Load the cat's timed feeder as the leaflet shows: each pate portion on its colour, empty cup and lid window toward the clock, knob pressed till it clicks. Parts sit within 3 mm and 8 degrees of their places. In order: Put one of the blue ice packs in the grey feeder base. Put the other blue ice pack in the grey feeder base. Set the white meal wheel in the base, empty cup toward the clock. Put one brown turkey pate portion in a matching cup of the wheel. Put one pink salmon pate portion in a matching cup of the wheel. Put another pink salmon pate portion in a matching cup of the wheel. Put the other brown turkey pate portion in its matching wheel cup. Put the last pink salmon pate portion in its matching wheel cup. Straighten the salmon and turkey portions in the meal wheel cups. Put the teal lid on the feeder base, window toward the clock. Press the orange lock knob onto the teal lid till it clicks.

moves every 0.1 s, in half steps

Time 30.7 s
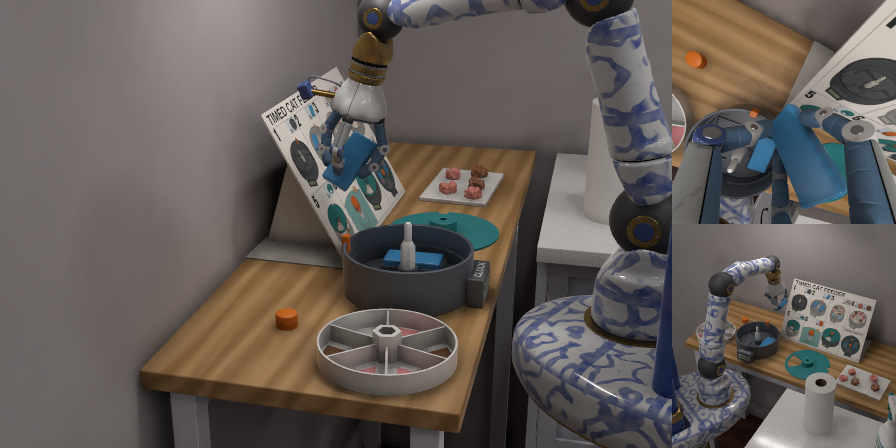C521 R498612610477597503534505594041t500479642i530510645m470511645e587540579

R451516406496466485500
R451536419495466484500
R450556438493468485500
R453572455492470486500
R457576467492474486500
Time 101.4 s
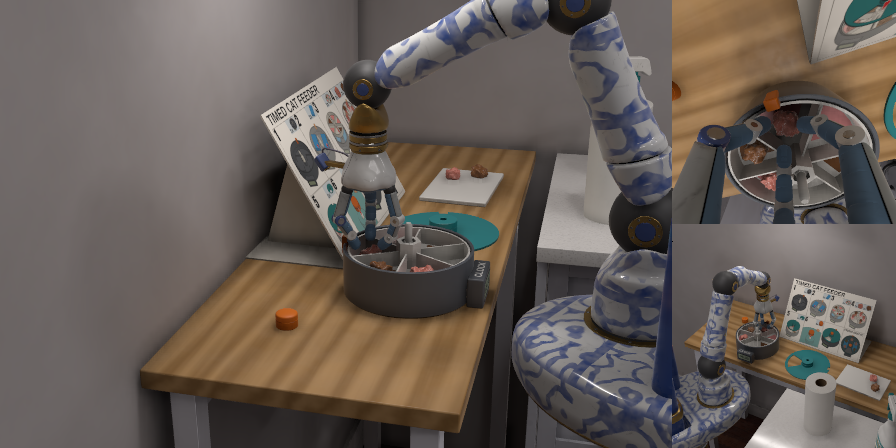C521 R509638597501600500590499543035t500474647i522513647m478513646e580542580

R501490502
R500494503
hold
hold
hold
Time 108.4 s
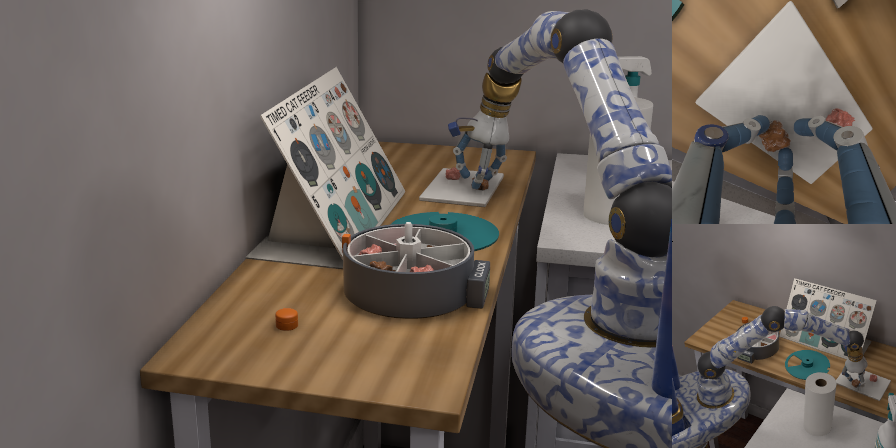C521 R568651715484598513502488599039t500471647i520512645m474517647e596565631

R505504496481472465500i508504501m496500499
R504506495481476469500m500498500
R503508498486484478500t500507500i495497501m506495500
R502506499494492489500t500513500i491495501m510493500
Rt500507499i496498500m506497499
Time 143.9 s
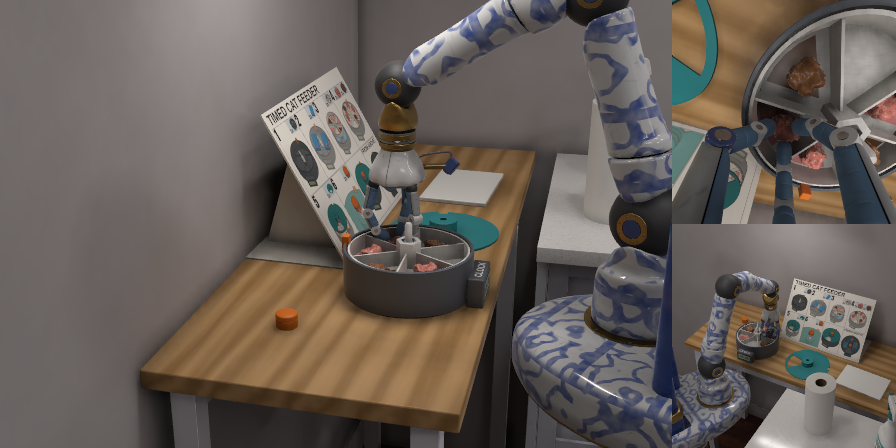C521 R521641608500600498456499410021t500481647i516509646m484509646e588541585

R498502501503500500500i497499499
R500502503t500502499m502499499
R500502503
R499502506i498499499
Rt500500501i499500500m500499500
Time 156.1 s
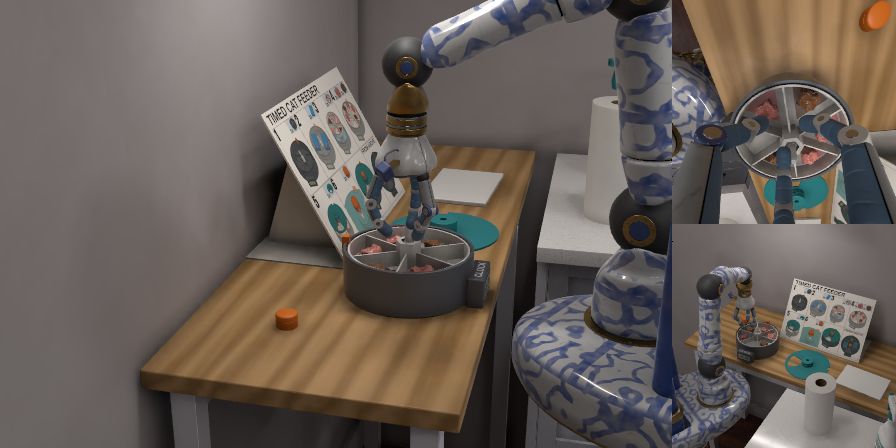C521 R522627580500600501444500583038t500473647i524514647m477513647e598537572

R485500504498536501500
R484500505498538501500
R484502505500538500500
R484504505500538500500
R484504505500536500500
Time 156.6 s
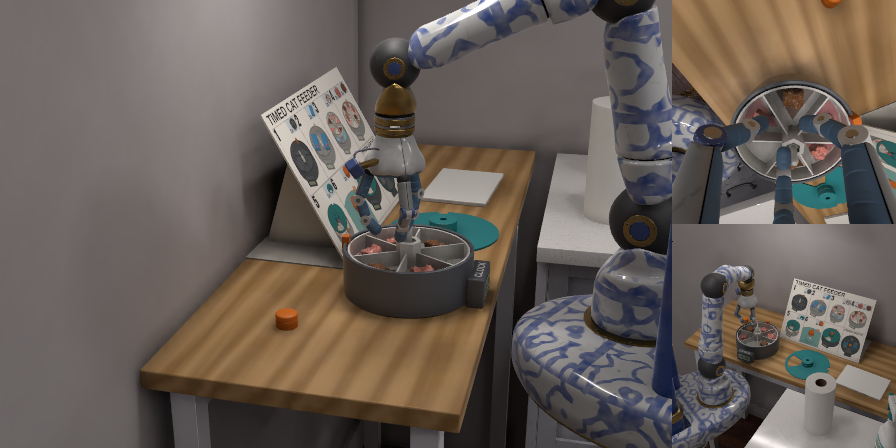C521 R518627581500600500475500597038t500473647i524514647m477513647e594538574

R485508504501536502500
R485516504501536502500
R485524504500534500500
R485530504500530500500
R490532503500522500500
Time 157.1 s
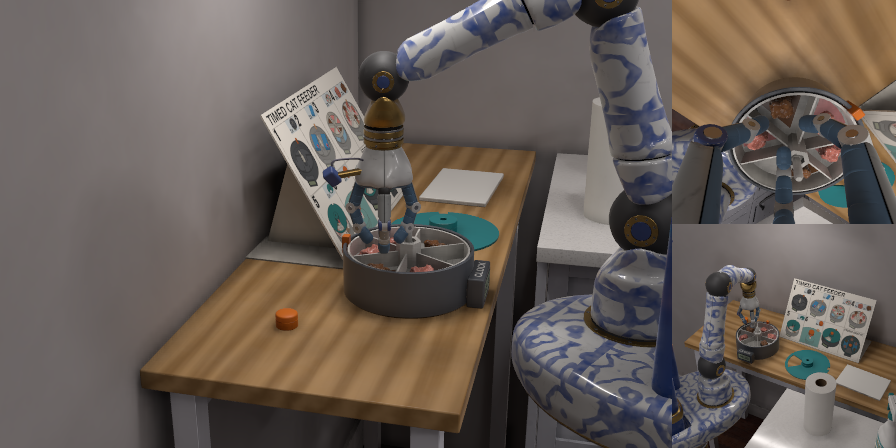C521 R514633582501600501504499600038t500473647i524514647m477513647e589539576

R496530501498512501500
R498518501
hold
hold
R502500499
Rt500503500i497499500m503499500
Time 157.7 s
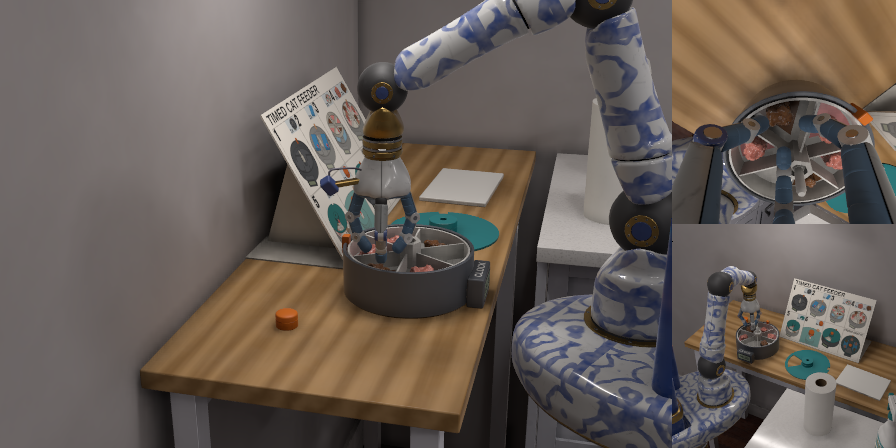C521 R514636582500600500508500600038t500473647i524514647m477513647e587540577

R499502498502494499500t500508500i493496500m508496500
R498502497502486499500t500502499i498499499m502499499
R495502494500474500500t500502499i497498499m503498499
R494502492500466500500t500504500i496498500m504498500
R493504490500464500500t500503501i497498501m503498501
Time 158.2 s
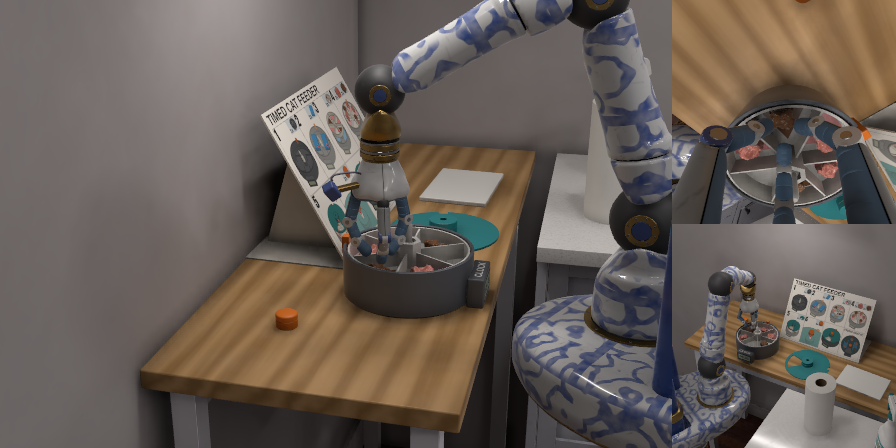C521 R513637581501600500488500599024t500480646i518510646m483510646e586540578

R494506492500468500500t500503501i497498501m503498501
R496506495500476500500t500501500i498499499m502499499
R498508497500486500500t500503499i497498498m504498498
R499510498t500501499i498499499m502499499
R500510500t500502499i498499499m502498499
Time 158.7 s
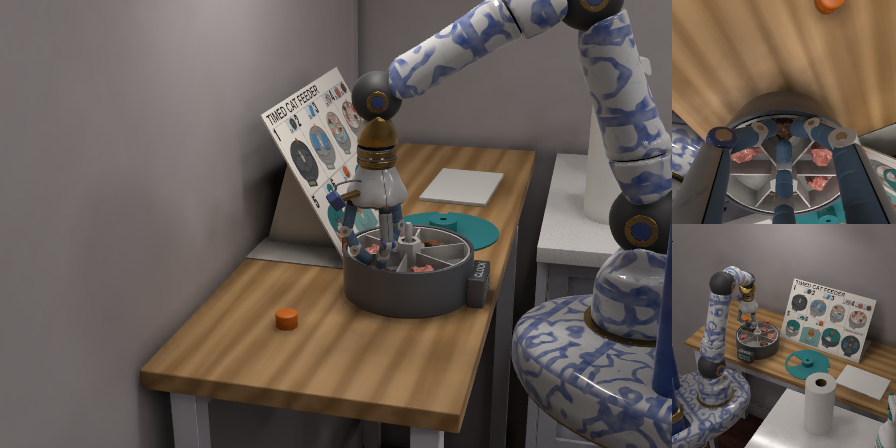C521 R512639580501600501473500596017t500483646i514508646m487508646e584541578

R500506500i498499500
Rt500501500
hold
hold
hold
R500502500m501500500
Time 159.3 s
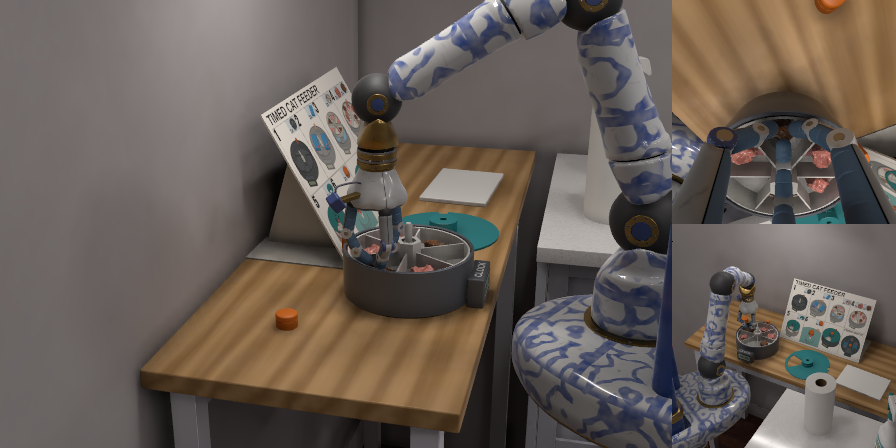C521 R512640580501600500473500596014t500484646i513507646m487507645e584541579

hold
hold
hold
R505500504
R508498507500498500500
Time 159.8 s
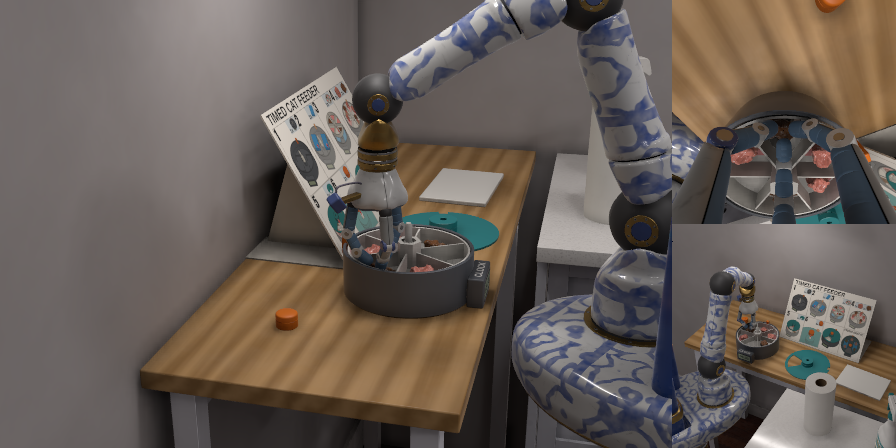C521 R512640580501600500473500596014t500484646i513507646m488507645e584541579

R509498508
R507500510
R506500508
R506500508
R504498505
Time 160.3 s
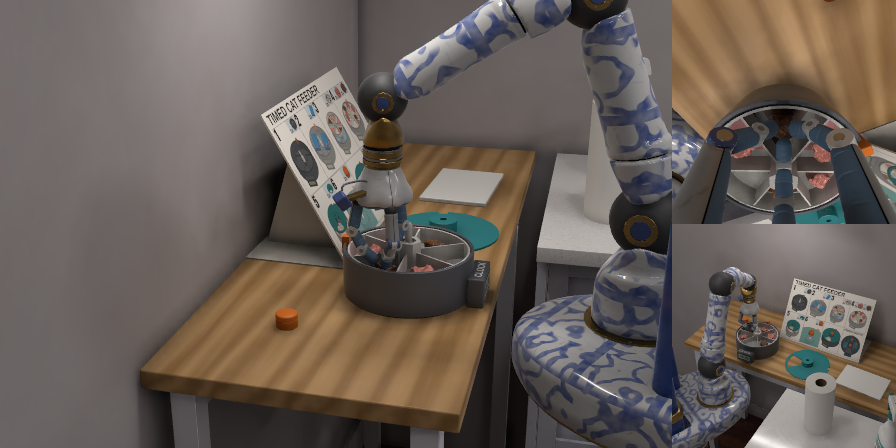C521 R514640582501600500473500596014t500484646i512507646m488507645e586540578

hold
R500496500
R500496500t500497501i504502501m495503502
R500492500
R500488500t500496501i505502501m495503501
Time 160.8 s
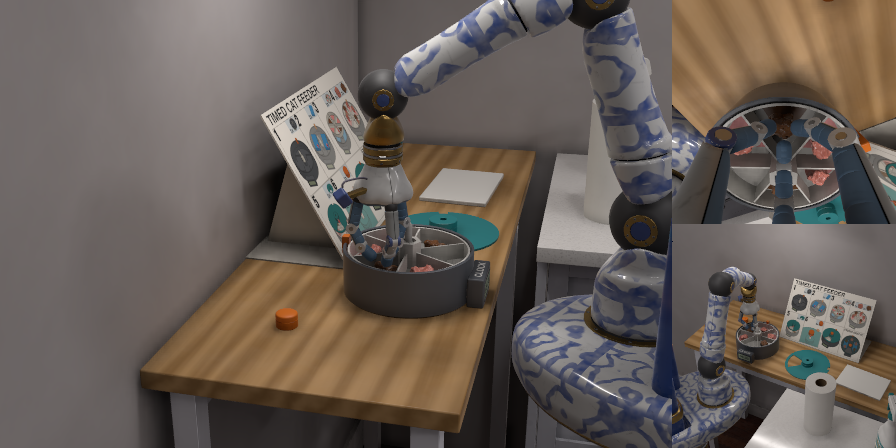C521 R514638582501600500473500596021t500481647i515509646m484509647e586540578

R500486500t500492500i508504500m493504500
R499488498t500492500i507504500m493504500
R499492498
R500494500
hold
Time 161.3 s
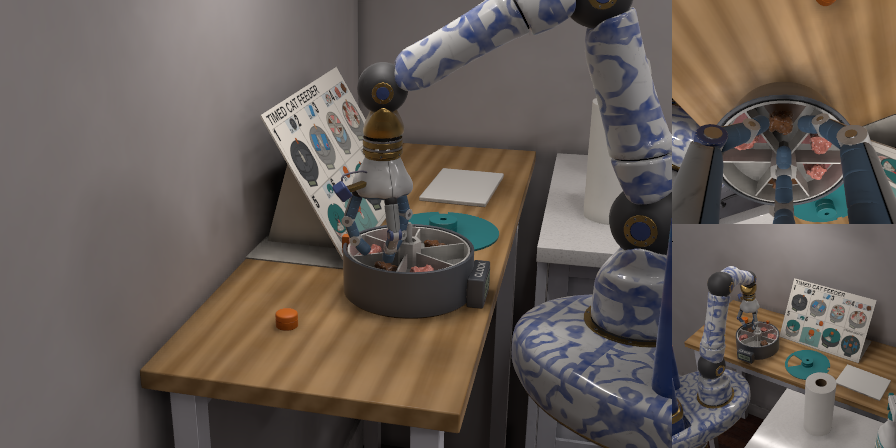C521 R514636582501600500473500596037t500473647i523513646m477513647e587540578

hold
hold
R500502500500508500500t500505500i496498500m505497500
R500502500500516500500
R502504499500526500500t500505500i496498500m505497500
R502506496500532500500t500502499m502499499
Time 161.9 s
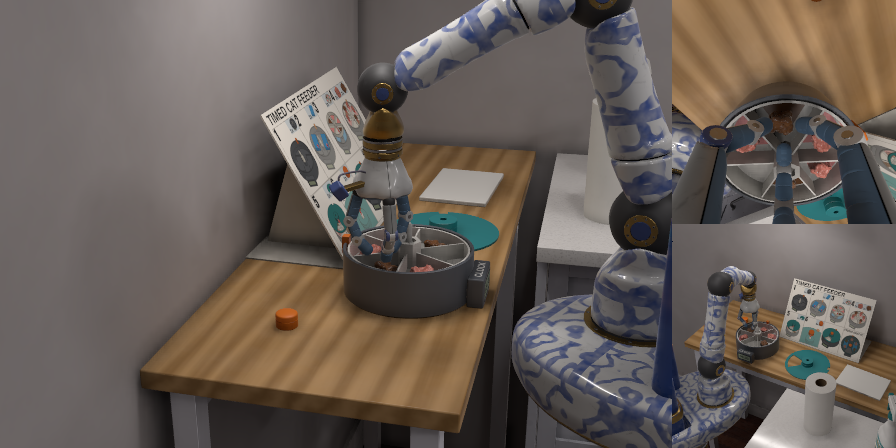C521 R514637582501600500483500599028t500478647i520511647m481511647e587540578

R502508496500534500500t500502499i497498499m503498499
R502508499500532500500t500501500i499500500m502499500
R500510500501524502500t500502500i498499499m503499499
R500510500501514502500m502499499
R502510499500506500500t500501500i499500500m499501500
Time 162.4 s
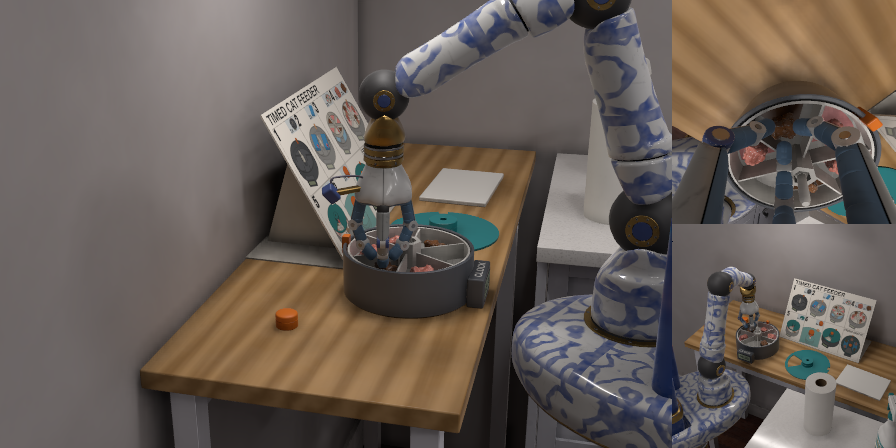C521 R514639582500600501507499600022t500481646i517510646m485509646e586540577

R503510500i499499500m501499500
Ri499499500
Ri500500501m499501501
R498500501t500499501i499500501m498501501
Ri497498501
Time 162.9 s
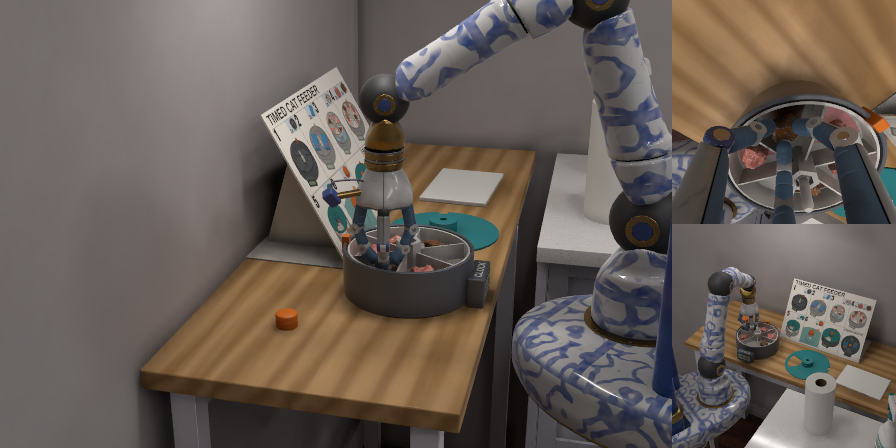C521 R515640582501600501507499600022t500480646i516510647m484509646e586540577

Rt500501499i498499499m503498499
Rt500502499m503498499
Rt500503499m504498499
Ri499499499
hold
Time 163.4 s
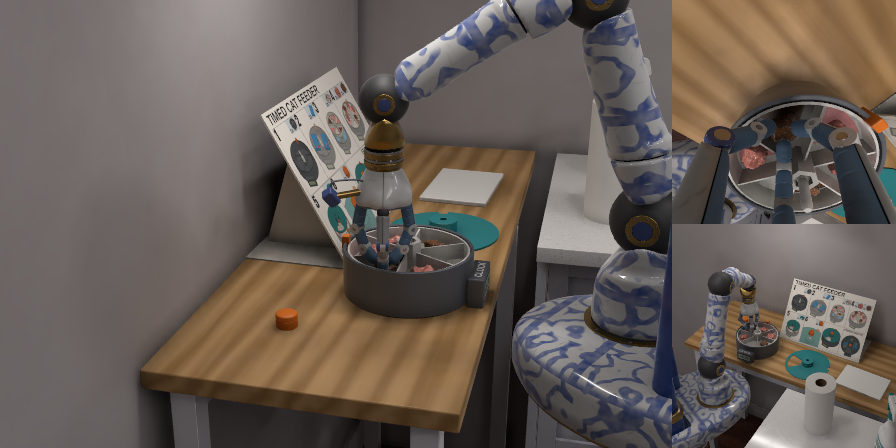C521 R515640582501600501507499600019t500482646i515509646m486508646e586540577

hold
R499502498
R496504498
R494504499
R494504499
R494502499i499499500
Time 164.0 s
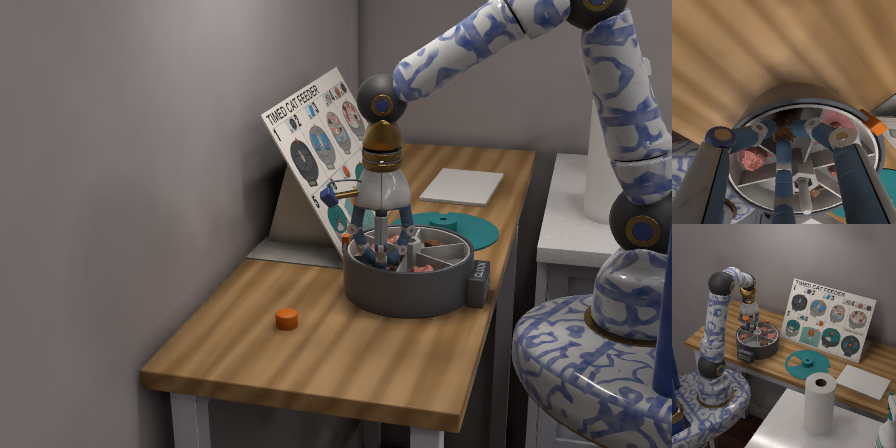C521 R514640582501600501507499600018t500482646i515509646m486508646e585541578

R494502499
Rt500501500i500499500m500501500
Rt500499500i502501500m498501500
R500500500t500498501i503501501m496502501
R500498500t500496501i504502501m495503501
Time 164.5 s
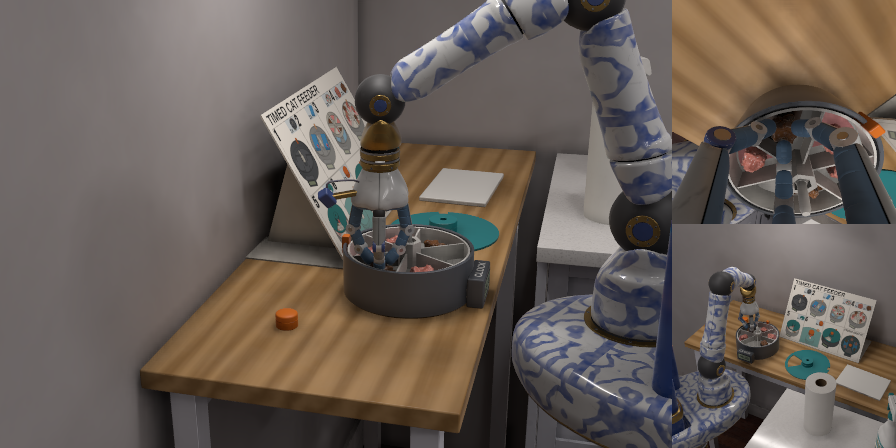C521 R513640581501600501507499600021t500481646i516509646m485509646e585541578

R500492500t500495501i504502501m495503501
R500488500t500497500
R501484502t500495500i505503500m495503500
R502484503
R502488503
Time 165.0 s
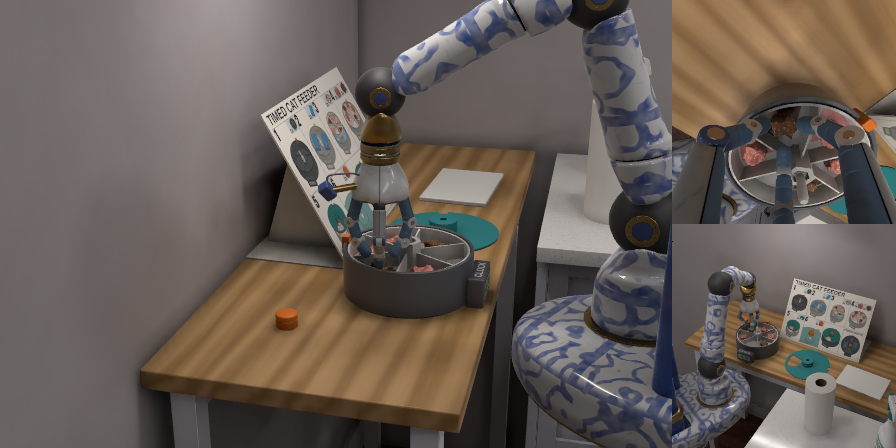C521 R513637582500600501507499600035t500474647i522513647m478513647e586540577

R504492502
R504496502
hold
hold
hold
